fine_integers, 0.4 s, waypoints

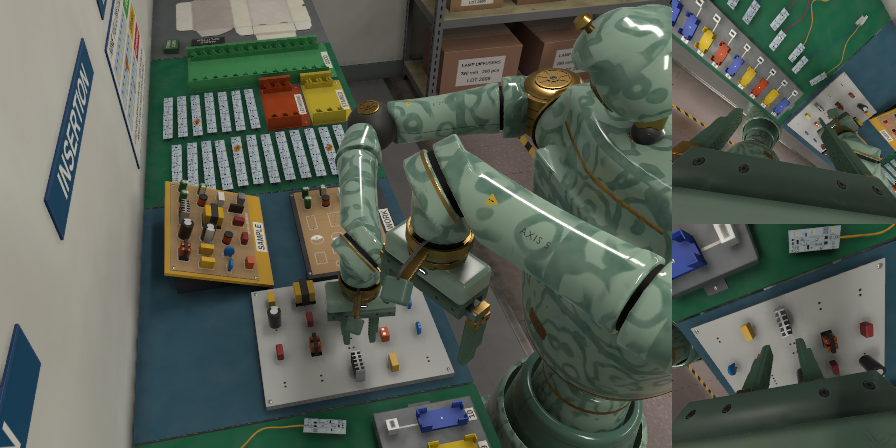R 464 -43 71, -1 0 -100, 99 -10 -1, 33. L 437 165 359, 0 0 -100, 50 -87 0, 110. Base. Camera 627 589 931, -14 -72 -68, -98 20 -1
46447,-4299,7135,-23300,-21023,65,3293,43695,16510,35871,30310,8125,28,11000,0,0,0

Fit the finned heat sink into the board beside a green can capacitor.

47060,-1873,5579,-22206,-22220,39,3293,43679,16474,35876,30305,8122,25,11000,-7,6,2
